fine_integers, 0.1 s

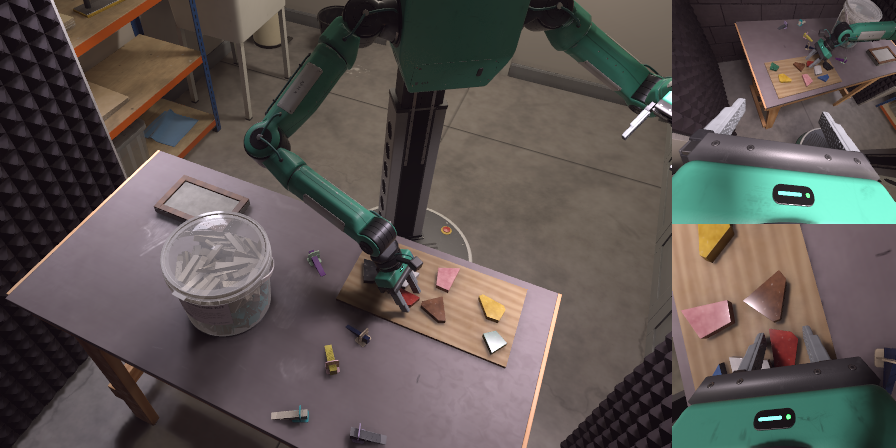R 640 -209 31, 32 40 -86, 77 -64 -1, 54. L 556 317 386, 34 -71 -62, -88 -47 5, 110. Base. Camera 1322 -503 1149, -65 10 -76, 15 99 0
63972,-20913,3100,-25548,-11954,-6987,5400,55569,31707,38567,21253,-12431,9785,11000,0,0,0

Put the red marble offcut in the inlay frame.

63978,-20867,3107,-25547,-11955,-6990,5000,55562,31714,38570,21258,-12441,9789,11000,1,7,4
